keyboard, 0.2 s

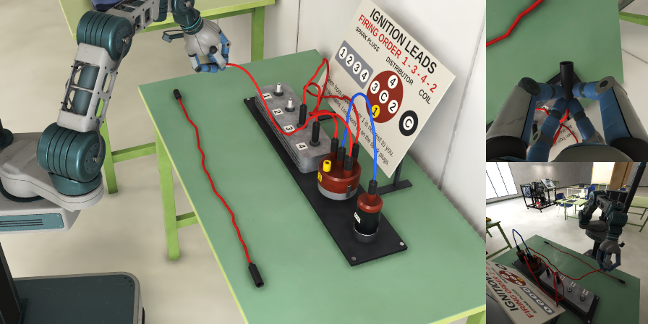R -65 1027 1607, 39 88 26, 75 -47 47, 15, tips 0 -19 155, 23 0 156, 0 14 159, -10 0 158. Base. Camera 1204, 0 65 76, 100 0 0

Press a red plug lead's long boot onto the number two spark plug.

> d20 r24 s1 q7 l11 x14 index -1 0 -1 middle 0 -1 -1 ring 1 0 -1
